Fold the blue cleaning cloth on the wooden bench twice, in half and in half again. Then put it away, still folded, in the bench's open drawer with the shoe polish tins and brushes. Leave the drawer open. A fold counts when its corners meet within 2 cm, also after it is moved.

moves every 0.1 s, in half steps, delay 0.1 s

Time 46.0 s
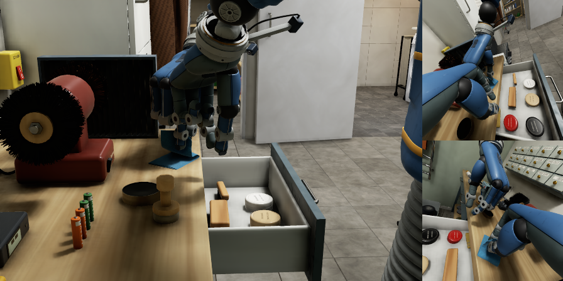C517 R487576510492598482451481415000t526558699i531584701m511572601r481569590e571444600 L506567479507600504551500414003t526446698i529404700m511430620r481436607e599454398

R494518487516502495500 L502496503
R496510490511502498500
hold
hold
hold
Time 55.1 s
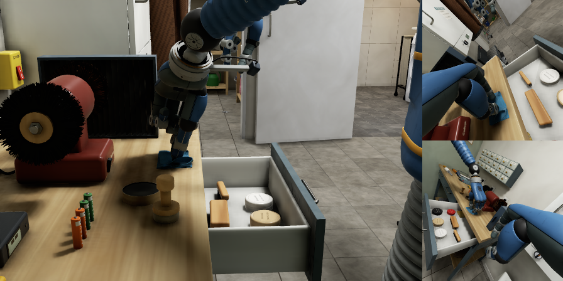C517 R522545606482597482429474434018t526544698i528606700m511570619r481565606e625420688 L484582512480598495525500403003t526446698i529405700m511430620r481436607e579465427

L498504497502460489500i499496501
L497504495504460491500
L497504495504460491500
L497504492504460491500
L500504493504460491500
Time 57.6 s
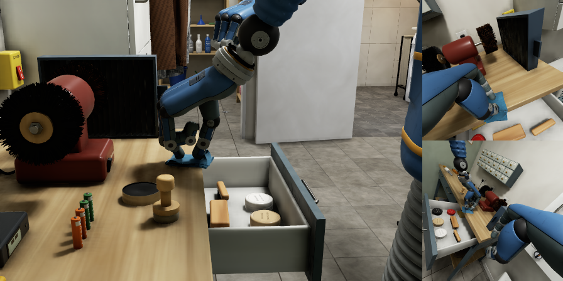C517 R522545606482597482429474434018t526544698i528606700m511570619r481565606e625420688 L491582509499598521600500505004t527447698i529404700m511430620r481436607e585429473

L508478497
L510462496499500503500t500511500i498490500
L511454498499502506500t500518499i498482499
L517458496496504512500t500516499i498482499
L527472497493506519500e512484523
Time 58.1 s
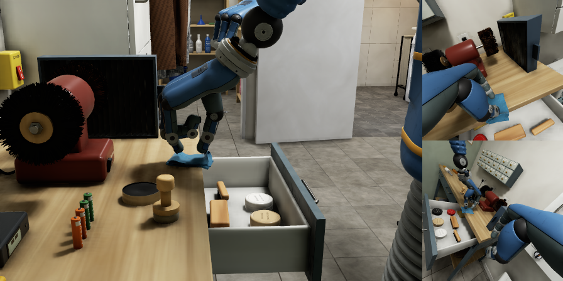C517 R521545605482597482429474434018t526544698i528606700m511570619r481565606e625420688 L492577508497598521600502505019t527457698i528395700m511430620r481436607e588424473

L536484496491508527500t500503500e509490530
L543492497490508533500
L544496495489510535500
L544498495489510535500
L544502495489510535500
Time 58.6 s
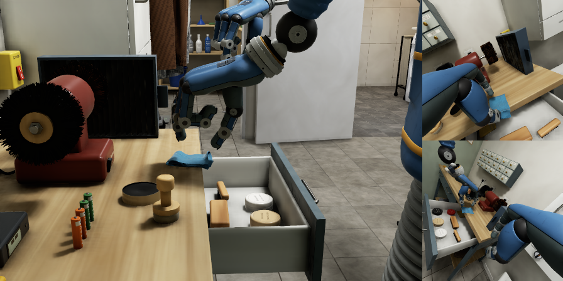C517 R522545606482597482429474434018t526544698i528606700m511570619r481565606e625420688 L498573507476596514597524499033t526466698i527384700m511430620r481436607e592420479

L544504495489510535500e476540525
L542508495489510535500e462556500
L536514494492508536500e450574489
Re486500492 L530528495498506537500e441600493
L523542495503504538500
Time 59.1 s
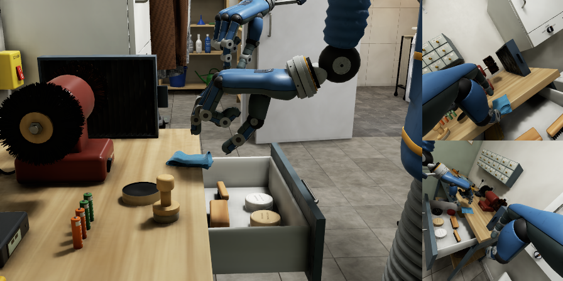C517 R522545606481597482429474434018t526544698i528606700m511570619r481565606e625420688 L506573506449586508585551488033t526466698i527384700m511430620r481436607e586428483

L518554495506502539500
L517558496509500540500e437666495
L516550499506500532500e454642487
Le473588484
L503508498503500508500
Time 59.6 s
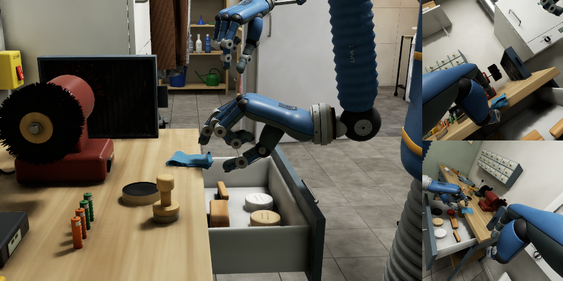C517 R521545606481597482429474434018t526544698i528606700m511570619r481565606e625421689 L509583506426567512566574489033t526466698i527384700m511430620r481436607e573459483

hold
hold
L501498497499500498500
hold
hold
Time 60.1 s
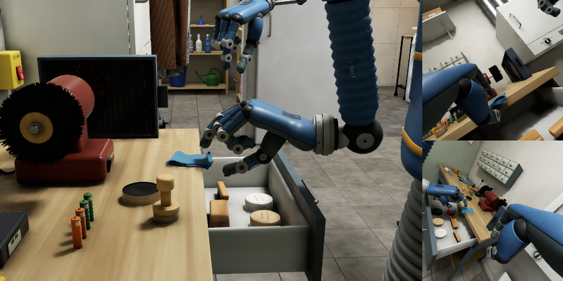C517 R522545606481597482429474434018t526544698i528606700m511570619r481565606e625421688 L509584506424564512563577490033t526466698i527384700m511430620r481436607e572463482

L488502508
L473506517
L462512519
L464512511
L468508506
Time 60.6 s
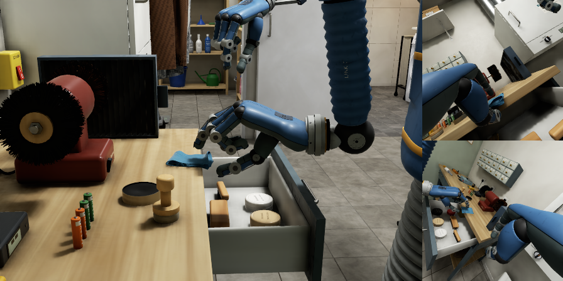C517 R522545606481597482429474434018t526544698i528606700m511570619r481565606e625420688 L504585508424564512563577490033t526466698i527384700m511430620r481436607e572464483

L472500501t500497500i500502500
L479496501t500496500m500500499r500500499
L488494500i500502500m500499500r500499500
L497494499r500500499
L503494498t500496499i500505499m500500497r500500497
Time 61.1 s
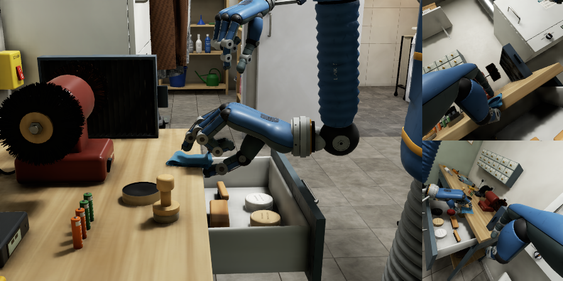C517 R522545605481597482429474434018t526544698i528606700m511570619r481565606e625421688 L498586510425565512564576490029t526463698i527386700m511430619r481435606e572465483

L505494497t500497500i500504500m499500500r500501500
L506496498t500497500m500500501r500500501
L506496498t500498501i500502501m500500502r500500502
L508496497t500497500i500504500
Lt500496500i501505500
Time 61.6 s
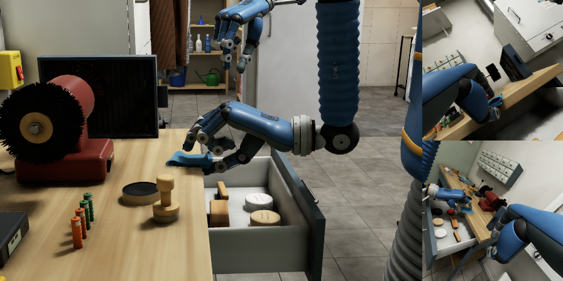C517 R522545606481597482429474434018t526544698i528606700m511570619r481565606e625420688 L498586510425564512564576490024t527459698i527389700m511430619r481436606e572464483

L507496496t500496500i501505500
L506496498t500496500i501505500
L506494498t500497500i500505500
L506494498t500496500i500505500
Li500505500
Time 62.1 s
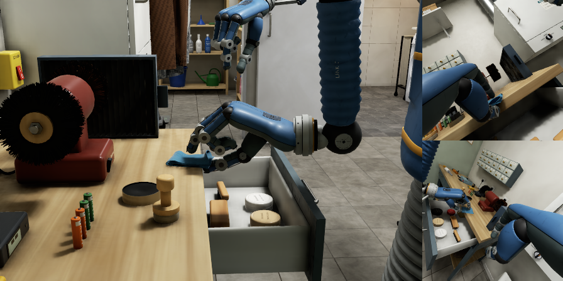C517 R522545606481597482429474434018t526544698i528606700m511570619r481565606e625420688 L499586509425565512564576490014t527454698i529397700m511430620r481436606e572464483

L505496497t499496500i500504500
L505496497t499496500i500505500
L508494497t499496500
Lt500496500i501505500
L506494498t500496500
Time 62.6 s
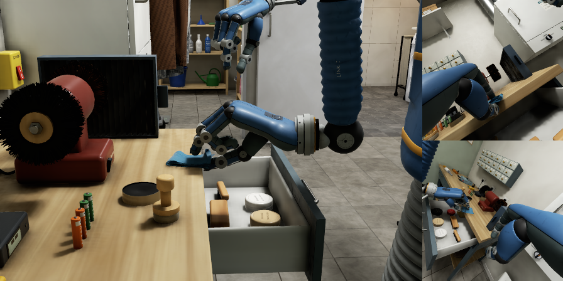C517 R522545606481597482429474434018t526544698i528606700m511570619r481565606e625420688 L500585509425565512564576490005t526448698i529404700m511430620r481436606e572463483

L506496498t500499500
Lt501495499i501505499m500500497r500500498
L505496497t500495500i500505500m499500500r500500501
L507494496t500496500m500500501r500500501
Lt499497500i500504500r500500501
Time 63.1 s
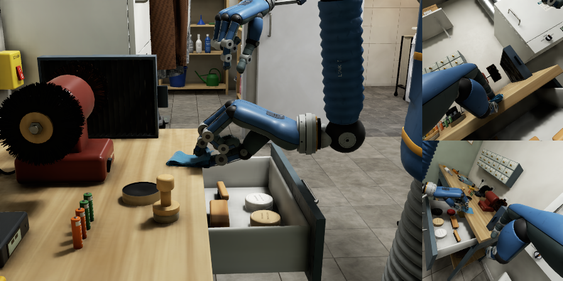C517 R522545606481597482429474434018t526544698i528606700m511570619r481565606e625420688 L501585509424564512564576490000t527442698i530411700m511430618r481436606e572463483

Lt500496500i501506500
L503496498t500495500
Lt500494500i501508499
Lt501495499i501507498
L502498499t501490497i502511497m500500497r500500497
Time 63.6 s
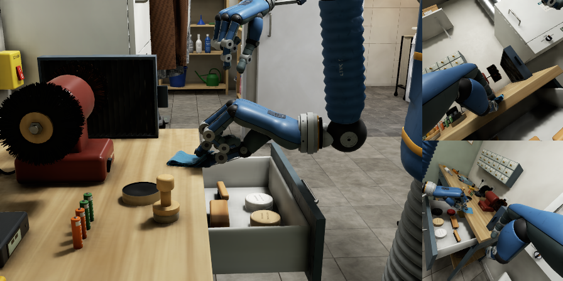C517 R522545606481597482429474434018t526544698i528606700m511570619r481565606e625420688 L502584509424564512564576490000t526441699i530413701m511430620r481436607e572463483

Lt501485495i502515495m500501495r500500495
Lt501484495i502515495m500501495r500500495
Lm500500495r500500495
Lm500500495r500500495
L502490499m500500495r500499495
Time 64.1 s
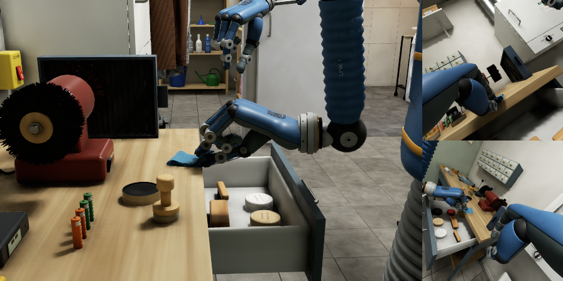C517 R522545606481597482429474434018t526544698i528606700m511570619r481565606e625420688 L502584509424564512564576490000t526440699i530413701m511431614r482435601e572463483

L502478499m500500495r500499496
L502466499m500500495r500499496
L502460499500502500500m500500495r500499496
L501456502500506496500m500499496r500499496
L502450503497512492500m500499497r500498497
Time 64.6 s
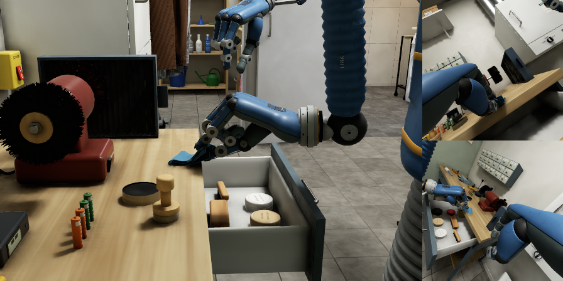C517 R522545606482597482429474434018t526544698i528606700m511570619r481565606e625420688 L502580509425565512564576489000t526440699i530413701m511430605r481434593e573458483

L504442507496518486500m500498498r500498498
L509438511495524482500m500498498r500498499
L509432514493528478500
L510430515492530477500
L509440511494524480500
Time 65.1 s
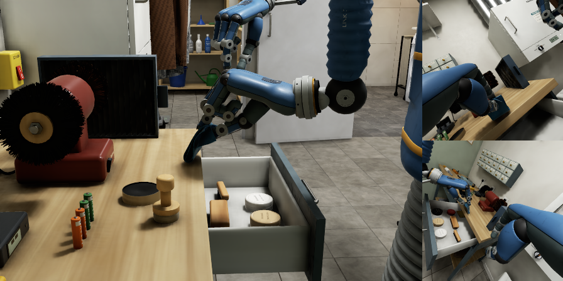C517 R522545605482597482429474434018t526544698i528606700m511570619r481565606e625420688 L503568512435573520569568477000t526440699i530413701m511428601r481431590e581438481

L508464505
hold
hold
hold
hold
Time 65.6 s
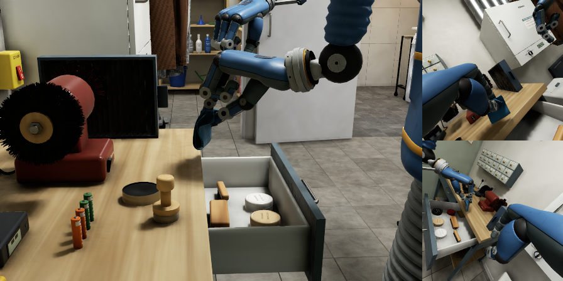C517 R522545606482597482429474434018t526544698i528606700m511570619r481565606e625420688 L504561514444579524572561468000t526440699i530413701m511428601r481431590e588425479

hold
hold
L504496500
hold
L502496499
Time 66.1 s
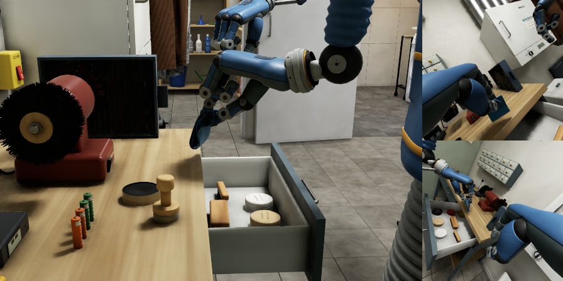C517 R522545606481597482429474434018t526544698i528606700m511570619r481565606e625420688 L504561514444579525572561468000t526440699i530413701m511428601r481431590e588426479

hold
hold
L503496498
hold
hold
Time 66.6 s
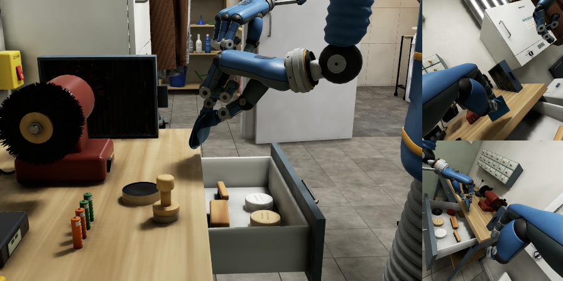C517 R522545606481597482429474434018t526544698i528606700m511570619r481565606e625420688 L504561514444579525572561468000t526440699i530413701m511428601r481431590e588426479

hold
hold
hold
hold
hold
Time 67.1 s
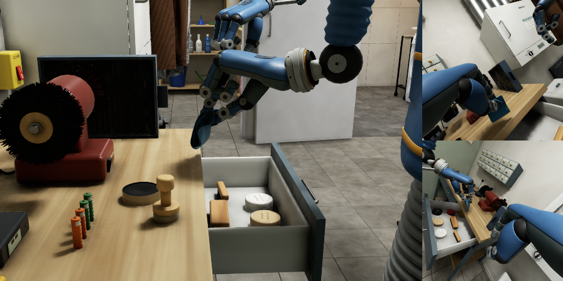C517 R522545606481597482429474434018t526544698i528606700m511570619r481565606e625420688 L504561514444579525572561468000t526440699i530413701m511428601r481431590e588426479

hold
hold
hold
hold
hold
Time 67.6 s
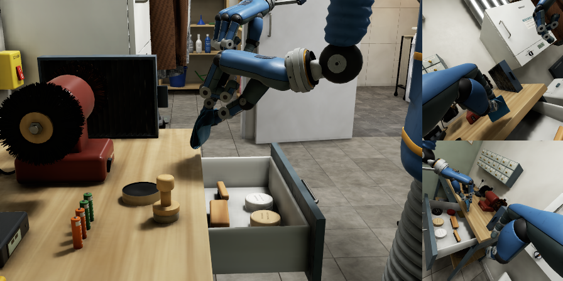C517 R522545606481597482429474434018t526544698i528606700m511570619r481565606e625420688 L504561514444579525572561468000t526440699i530413701m511428601r481431590e588426479

L512500511500516500500
L522502527499532498500
L527506535499542498500
L530506536499544498500
L530506536499544498500
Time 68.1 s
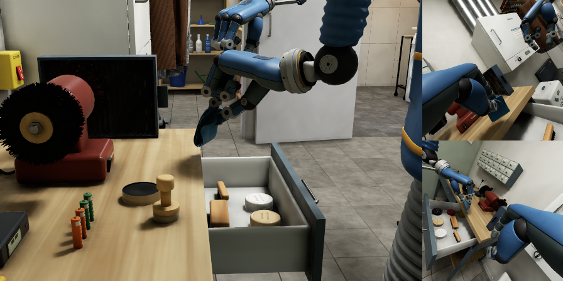C517 R522545606481597482429474434018t526544698i528606700m511570619r481565606e625421688 L508562520450580534565561454000t526440699i530413701m511428601r481431590e587426476

L531504537499544498500
L529506538499544498500
L529510538500544496500
L528518541500544496500
L527528547499544498500e471552518
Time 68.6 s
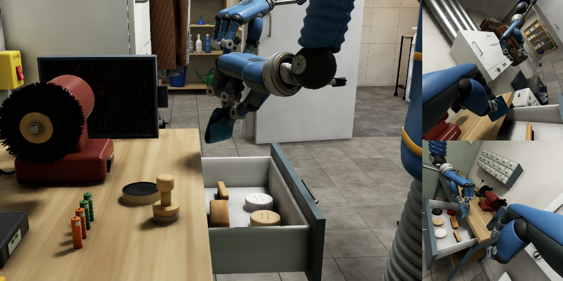C517 R522545606481597482429474434018t526544698i528606700m511570619r481565606e625421689 L515564530466581548546559434000t526440699i530413701m511428601r481431590e585429473

L526540552500542500500
L526548557500542500500
L526552557499542498500
L526552559499542498500
L525554558500540500500
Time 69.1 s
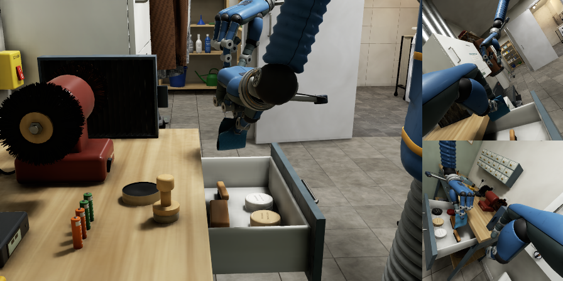C517 R521545606481597482429474434018t526544698i528606700m511570619r481565606e625421689 L522575543485582556521557421000t526440699i530413701m511428601r481431590e579442478

L524556556500536500500
L520562546500528500500e473590505
L514566536500520500500e475588490
L506570525
L502572518501502502500
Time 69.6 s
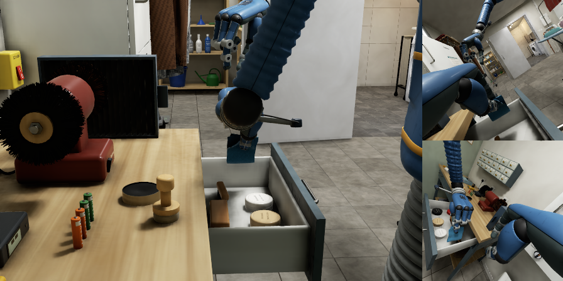C517 R522545606481597482429474434018t526544698i528606700m511570619r481565606e625421689 L527590555501582557500557418000t526440699i530413701m511428601r481431590e573460483

L502574515
L503572512
L502562506
L502552499
L502540492495498503500
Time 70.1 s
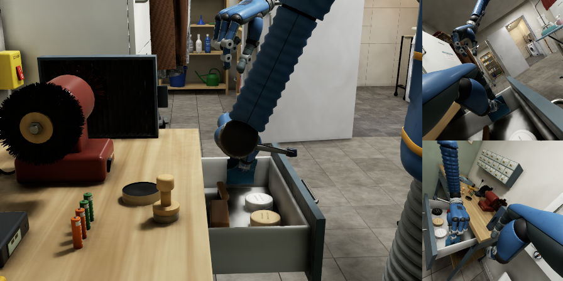C517 R522545606481597482429474434018t526544698i528606700m511570619r481565606e626421689 L527607558501582557500557418000t526440699i530413701m511428601r481431590e570477484

L503532486492498503500
L502524485489498502500
L503522482487498501500
L504520481487500501500
L503518479487500501500
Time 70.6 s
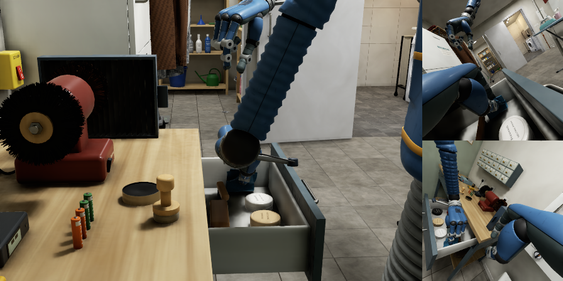C517 R522545606481597482429474434018t526544698i528606700m511570619r481565606e625421689 L527615555500586552500552414000t526440699i530413701m511428601r481431590e570481485

L502516477487500501500e500504504
L503514479488500500500e501502497
L502508485491500501500e500504496
Le499508498
hold
